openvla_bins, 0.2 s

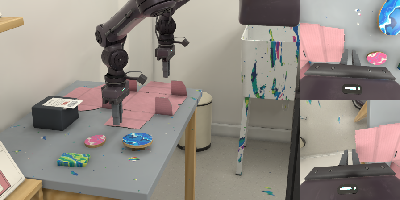R 71 -113 1896, 2 94 34, -33 33 -89, 12. L -104 65 1412, 2 94 34, -32 33 -89, 12. Base. Camera 576, -2 -94 -34

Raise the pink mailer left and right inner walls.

128 139 132 128 127 128 27 130 138 131 128 126 127 27 128 128 128
